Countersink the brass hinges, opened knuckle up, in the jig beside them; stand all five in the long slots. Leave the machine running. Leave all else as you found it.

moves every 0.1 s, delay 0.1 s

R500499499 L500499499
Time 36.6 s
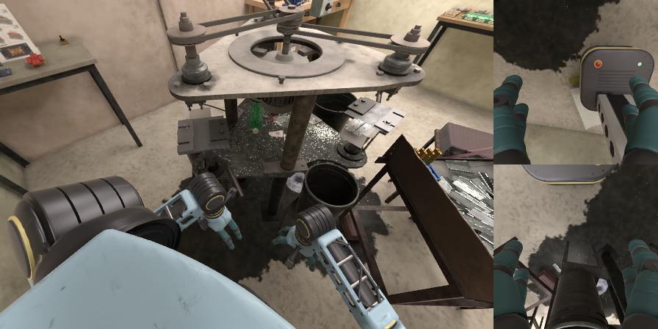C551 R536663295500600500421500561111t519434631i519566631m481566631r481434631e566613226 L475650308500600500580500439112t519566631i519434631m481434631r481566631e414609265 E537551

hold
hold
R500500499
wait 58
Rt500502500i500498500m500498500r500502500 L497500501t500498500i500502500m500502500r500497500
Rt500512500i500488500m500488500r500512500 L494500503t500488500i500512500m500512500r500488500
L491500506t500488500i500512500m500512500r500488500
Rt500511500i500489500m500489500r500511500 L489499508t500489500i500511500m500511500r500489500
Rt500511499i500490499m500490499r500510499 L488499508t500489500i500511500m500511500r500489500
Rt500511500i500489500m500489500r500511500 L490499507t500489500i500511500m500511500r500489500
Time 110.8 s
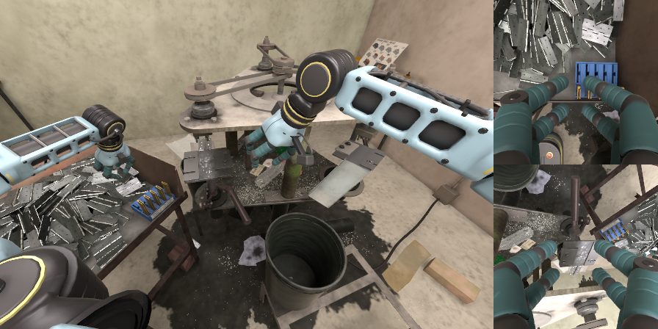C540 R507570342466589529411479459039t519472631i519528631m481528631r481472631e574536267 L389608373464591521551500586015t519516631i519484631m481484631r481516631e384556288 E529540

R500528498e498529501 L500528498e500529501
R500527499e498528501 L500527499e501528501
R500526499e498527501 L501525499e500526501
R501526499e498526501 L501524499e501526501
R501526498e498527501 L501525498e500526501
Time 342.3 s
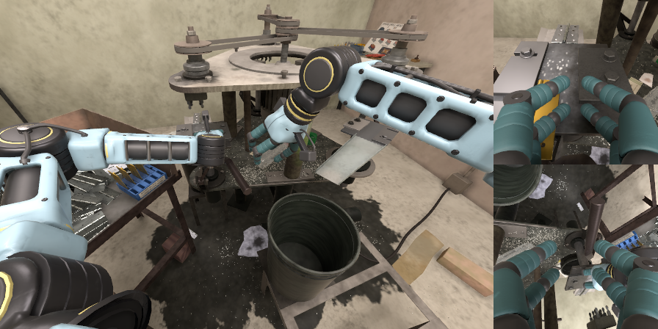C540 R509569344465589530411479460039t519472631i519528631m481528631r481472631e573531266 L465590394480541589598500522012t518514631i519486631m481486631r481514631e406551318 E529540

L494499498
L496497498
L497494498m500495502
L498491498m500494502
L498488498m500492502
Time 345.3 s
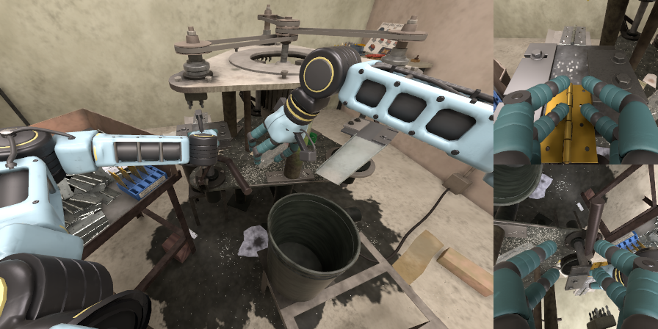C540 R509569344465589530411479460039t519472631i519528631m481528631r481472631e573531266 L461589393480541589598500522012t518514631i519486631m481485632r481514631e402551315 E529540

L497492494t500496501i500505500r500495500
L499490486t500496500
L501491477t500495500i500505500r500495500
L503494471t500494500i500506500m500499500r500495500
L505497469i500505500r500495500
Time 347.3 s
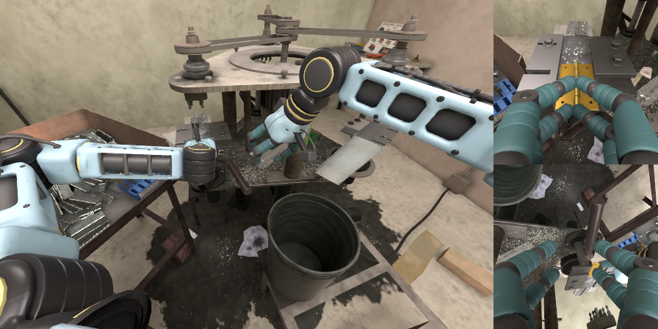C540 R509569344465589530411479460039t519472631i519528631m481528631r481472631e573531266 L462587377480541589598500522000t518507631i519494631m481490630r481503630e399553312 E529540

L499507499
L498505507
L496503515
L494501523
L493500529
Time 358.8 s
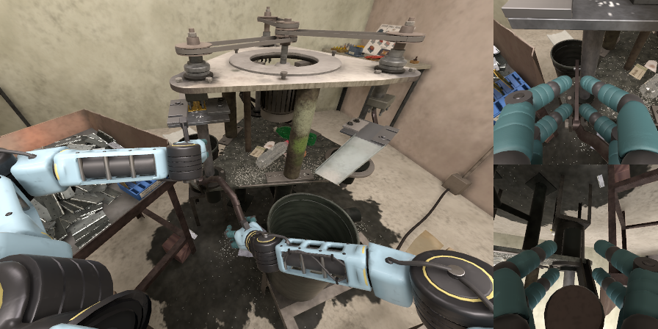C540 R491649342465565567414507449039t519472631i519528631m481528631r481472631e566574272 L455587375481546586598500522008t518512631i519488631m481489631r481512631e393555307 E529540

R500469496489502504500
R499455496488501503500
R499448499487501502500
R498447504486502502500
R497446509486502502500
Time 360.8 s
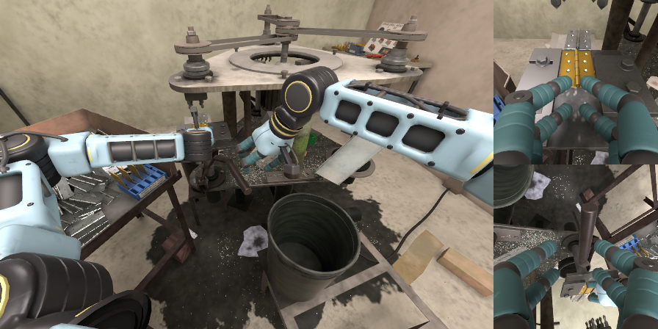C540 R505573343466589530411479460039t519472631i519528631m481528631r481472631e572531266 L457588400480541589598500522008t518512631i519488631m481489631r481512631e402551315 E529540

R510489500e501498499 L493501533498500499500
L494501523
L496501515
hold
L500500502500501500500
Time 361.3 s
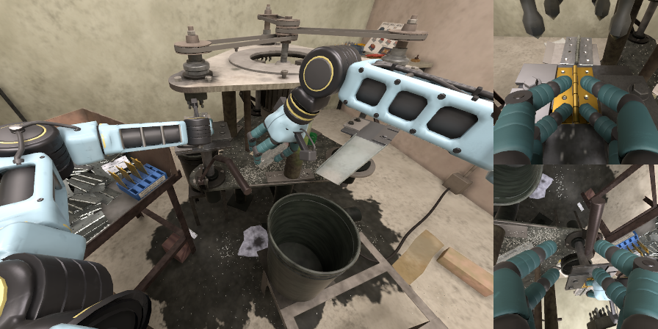C540 R509569344466589530411479460039t519472631i519528631m481528631r481472631e572530266 L454589411480543588597500522008t518512631i519488631m481489631r481512631e405550317 E529540

hold
hold
hold
L500499499
hold
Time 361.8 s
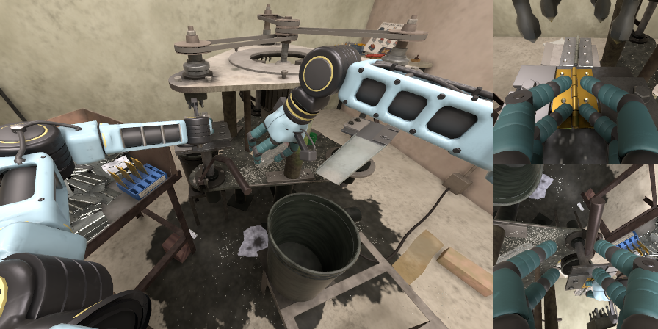C540 R509569344466589530411479460039t519472631i519528631m481528631r481472631e572530266 L454589412481544588598500522008t518512631i519488631m481489631r481512631e405550317 E529540

L500499498
L500497496
L500497495
hold
hold
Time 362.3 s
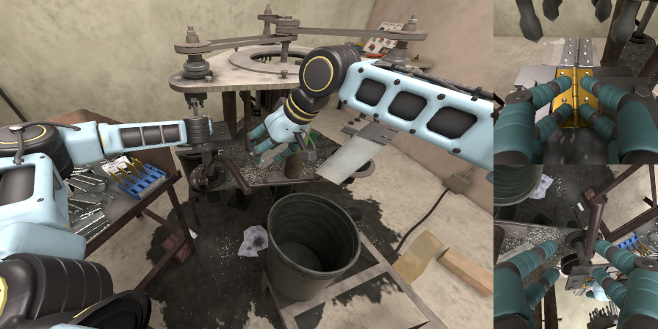C540 R509569344466589530411479460039t519472631i519528631m481528631r481472631e572530266 L454589411481544588598500522008t518512631i519488631m481489631r481512631e405550317 E529540

L500498498
hold
hold
hold
hold
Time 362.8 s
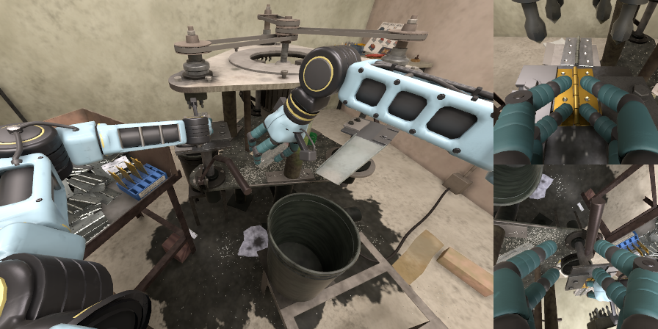C540 R509569344466589530411479460039t519472631i519528631m481528631r481472631e572530266 L454588411481544588598500522008t518512631i519488631m481489631r481512631e405550316 E529540

hold
L500499502
L500500505
L499501509
L499502510
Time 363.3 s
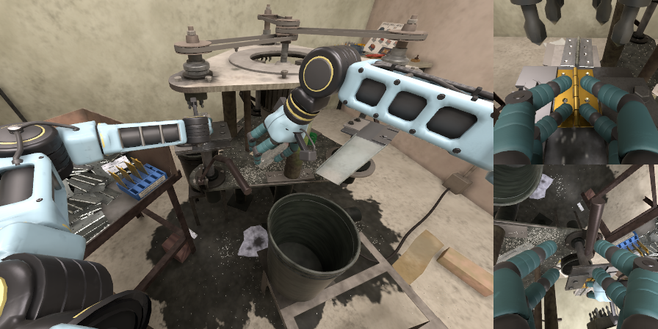C540 R509569344466589530411479460039t519472631i519528631m481528631r481472631e572530266 L454588412481544588598500522008t518512631i519488631m481489631r481512631e405550317 E529540

hold
L499501504
hold
hold
hold
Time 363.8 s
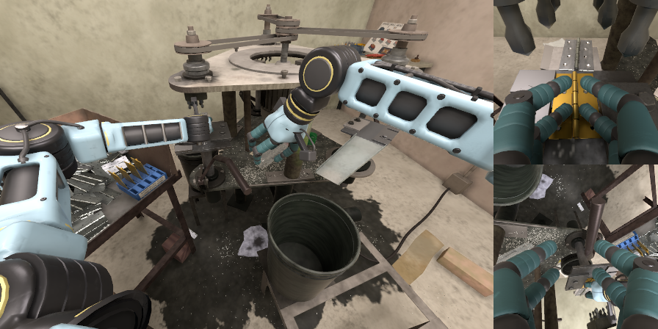C540 R509569344466589530411479460039t519472631i519528631m481528631r481472631e572530266 L453589415481544588598500522008t518512631i519488631m481489631r481512631e406550318 E529540

Lt500494500i500504500m500505500r500495500
hold
Lt500494500i500504500m500505500r500495500
Lt500496500i500504500m500500499r500499500
Lt500499499i500501500m500502499r500498499
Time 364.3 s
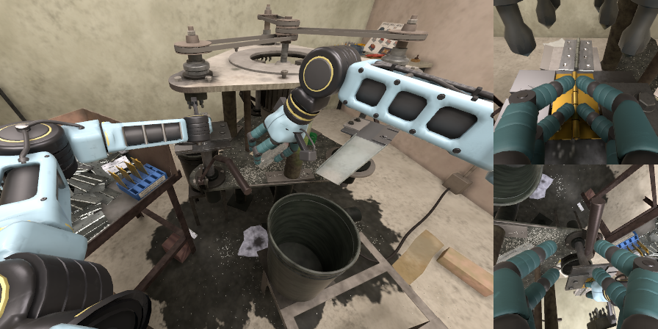C540 R509569344466589530411479460039t519472631i519528631m481528631r481472631e572530266 L453589415481544588598500522000t518507631i519492631m481491632r481509632e406550318 E529540

Lt500496498i500505498m500507497r500493497
Lt500495497i500507496m500510496r500490496
Lt500497499i500504498m500506498r500494498
hold
hold
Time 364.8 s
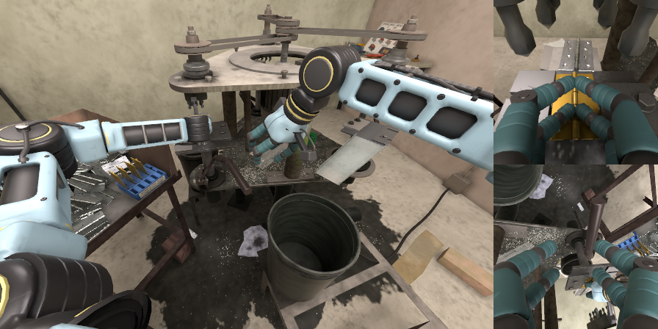C540 R509569344466589530411479460039t519472631i519528631m481528631r481472631e572530266 L453589415481544588598500522000t518505631i519493631m481492631r481507631e406550318 E529540

L501500498
L501500496
L501501494
L502500492
L502500489
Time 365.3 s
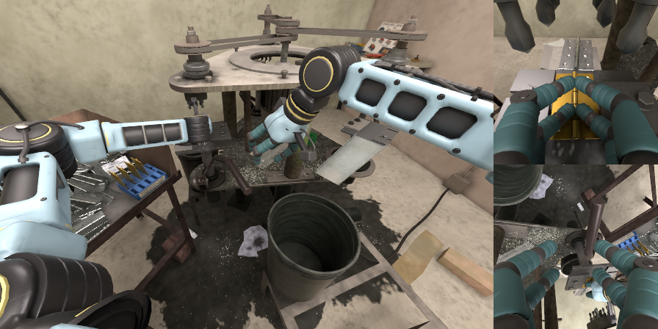C540 R509569344466589530411479460039t519472631i519528631m481528631r481472631e572530266 L454589414481543588598500521000t518505631i519493631m481492631r481508631e406550318 E529540

L503500483
L505500476
L507500467
L509500461t500498499
L510500456i500503499
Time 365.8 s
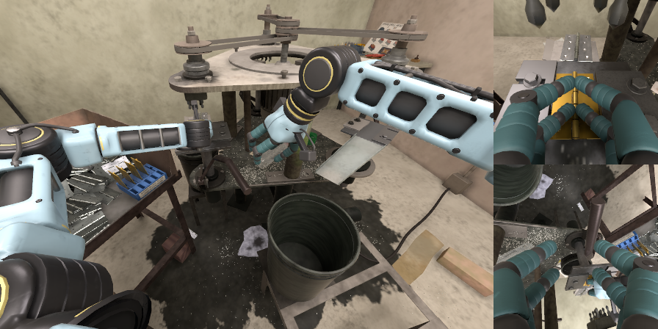C540 R509569344466589530411479460039t519472631i519528631m481528631r481472631e572530266 L455589406481543588598500521000t518505631i519493631m481492631r481508631e403551315 E529540

L510500454
L510500455
L509500459
L507499467
L505497476
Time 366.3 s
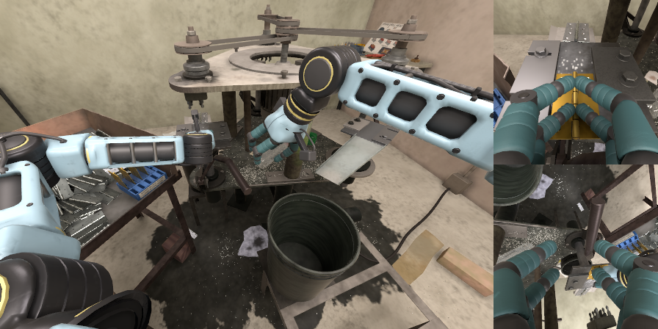C540 R509569344466589530411479460039t519472631i519528631m481528631r481472631e572530266 L459589391481543588598500521000t518505631i519492631m481492631r481508631e400552313 E529540

L503494484
L502492487
L503490484501499500500t500501500i500500499m500502499r500498499
L504491479502499501500t500507500i500495500m500494500r500506500
L504493478503500501500t500510500i500492500m500490500r500510500
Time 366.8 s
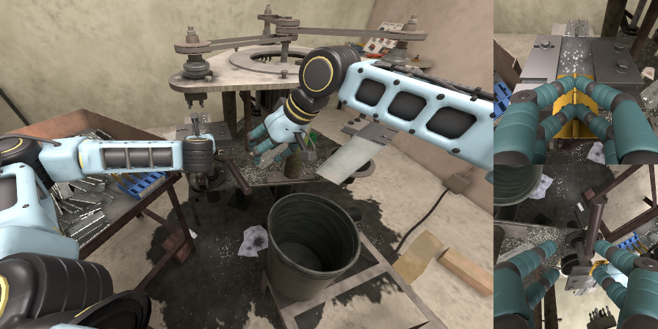C540 R509569344466589530411479460039t519472631i519528631m481528631r481472631e572530266 L460588383481543588598500522000t518506631i519492631m481494630r481505631e399553311 E529540

L504495480r500509500
L502497486
hold
hold
hold
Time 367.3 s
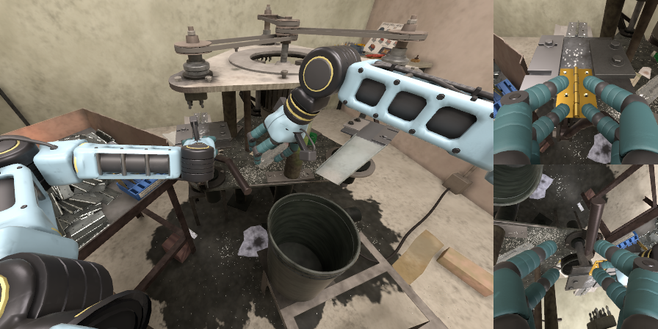C540 R509569344466589530411479460039t519472631i519528631m481528631r481472631e572530266 L461586377481541589598500521015t518516631i519484631m481485630r481516631e398553311 E529540

hold
hold
hold
L499499496504495492500
L497498493507489483500
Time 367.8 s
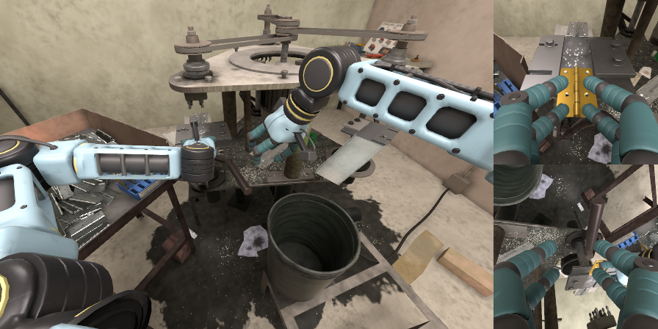C540 R509569344466589530411479460039t519472631i519528631m481528631r481472631e572530266 L461586377480541589598500522015t518516631i519484631m481484630r481516631e398553311 E529540

L495498488512482472500e502498502
L493497486515477464500
L495500486517474458500
L499503488518472454500
L503507491519471452500
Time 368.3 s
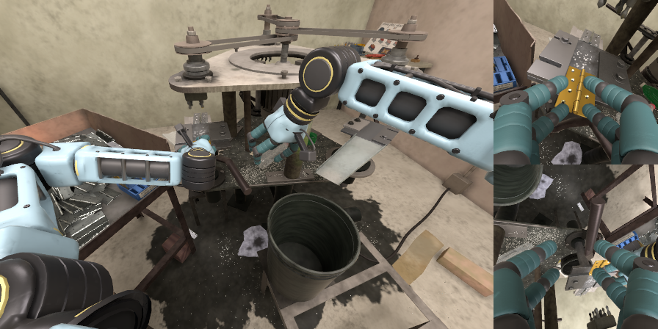C540 R509569344466589530411479460039t519472631i519528631m481528631r481472631e572530266 L459586373473536589580456541015t518516631i519484631m481484630r481516631e400553313 E529540

L506510493519470452500
L507511495519470453500
L508511496518471454500
L508511497517474457500
Re499502501 L507513498515477462500e518502512
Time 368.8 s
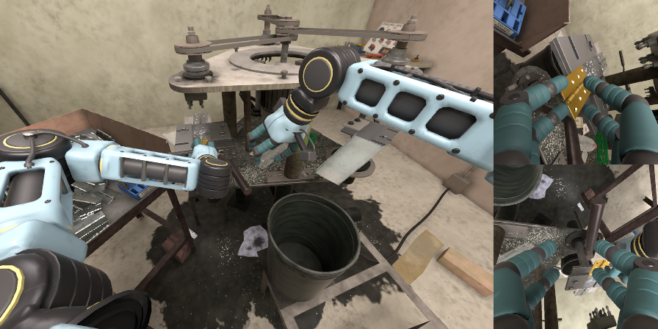C540 R509569344466589530411479460039t519472631i519528631m481528631r481472631e572530266 L461589371462535586524414546015t518516631i519484631m481484630r481516631e407554318 E529540

L504514502511484473500e515499509
L502515506507490485500e511497507
L499512510
L497508512
L497504513500500499500
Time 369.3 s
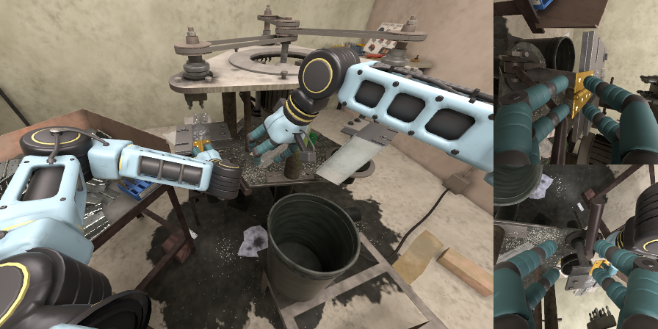C540 R509570344466589530411479460039t519472631i519528631m481528631r481472631e572531266 L462596373457537582483407533015t518516631i519484631m481484630r481516631e412555322 E529540

L497501513t500495500i500504500m500503500r500496500
L498500510
L499499507t500495500i500504500m500503500r500496500
Lt500495500i500504500m500503500r500496500
L500499501t500495500i500504500m500503500r500496500
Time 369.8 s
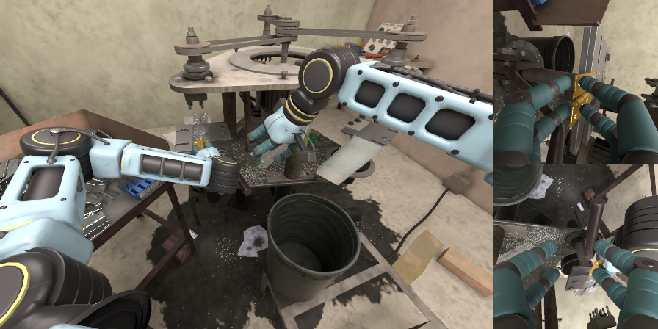C540 R509570344466589530411479460039t519472631i519528631m481528631r481472631e572531266 L461597377457538582482407533007t518511631i519488631m481487630r481512631e412555322 E529540

Lt500495500i500504500m500503500r500496500
Lt500501500i500504501m500503501r500496501
Lt500501500i500499500m500504501r500496501
Lm500504500r500498500
Lt500498499i500503499m500501499
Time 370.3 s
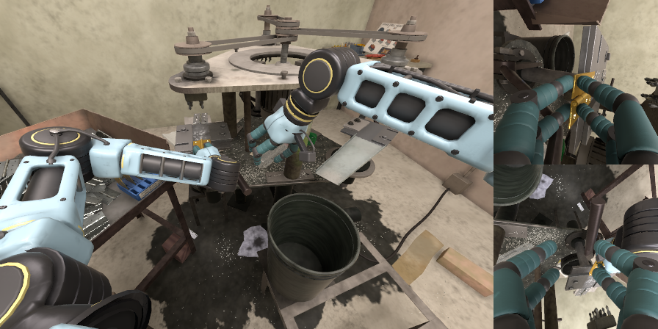C540 R509570344466589530411479460039t519472631i519528631m481528631r481472631e572531266 L461597378457538582482407533003t518509632i519490632m481491632r481508632e412555322 E529540

L500499499t500490496i500515494m500512494r500486493
Lt500483491i500526486m500523486r500475485
Lt500479488i500530481m500530481r500469479
Lt500481489i500530480r500470480
L501497498r500471481
